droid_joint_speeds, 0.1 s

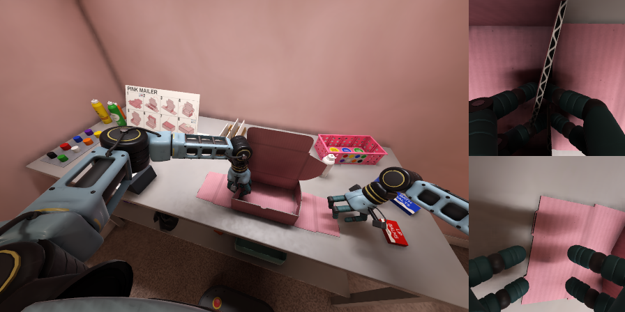R joints 74 57 -91 86 105 -72 -81, 474 -252 23, -12 36 -93, -22 90 38, 36, tips 19 -26 111, 19 26 111, -19 26 110, -19 -26 111. L joints 83 30 -102 88 -93 75 149, 478 113 13, -6 -1 -100, -1 100 -1, 0, tips 19 -2 126, 19 -15 127, -19 -4 125, -19 10 125. Torso joints 668. Base. Head 17 45. Camera 126 24 572, 68 21 -70, 29 -96 0

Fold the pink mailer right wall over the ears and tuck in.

[-0.07, -0.03, 0.00, -0.03, -0.03, 0.06, -0.02, 0.68, 0.000, 0.000, 0.000, 0.000, 0.000, 0.000, 0.000, 0.000, 0.000, 0.000, 0.000, 0.000, 0.00, 0.00, 0.00, 0.00, 0.00, 0.00, 0.00, 1.00, 0.000, 0.000, 0.000, 0.000, 0.000, 0.000, 0.000, 0.000, 0.000, 0.000, 0.000, 0.000, 0.000, 0.000, 0.000, 0.00, 0.00, 0.00]
